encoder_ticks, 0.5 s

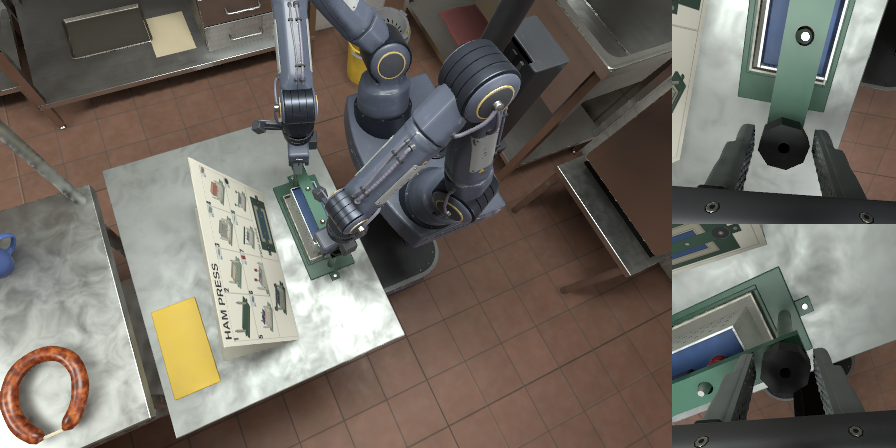R joints 13 40 51 121 -55 61 -87, 344 -73 161, 0 0 -100, -32 -95 0, 46. L joints -62 34 -64 126 16 39 86, 344 176 162, 0 0 -100, -99 -11 0, 46. Torso joints 576. Base. Camera 553 422 1102, -23 -30 -93, -91 40 10
2198,2499,2630,3427,1417,2746,1060,46,1344,2431,1322,3487,2230,2492,3024,46,576,0,0,2048

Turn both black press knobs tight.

2274,2582,2751,3427,1340,2838,351,46,1265,2587,1162,3487,2477,2570,3553,46,577,0,0,2048
